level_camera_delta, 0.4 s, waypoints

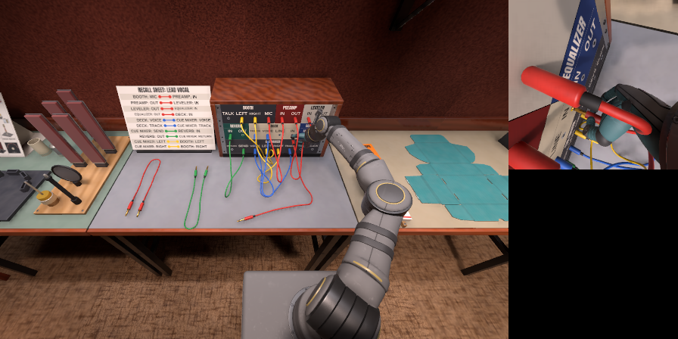R 165 574 673, -75 38 54, 46 89 1, 1, tips 13 29 90, 15 48 93, 5 38 52. Base. Head 0 49. Camera 710, 0 75 66, 100 0 0

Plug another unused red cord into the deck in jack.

R500500503500501500499t502506497i501493496m500500500 B500500500
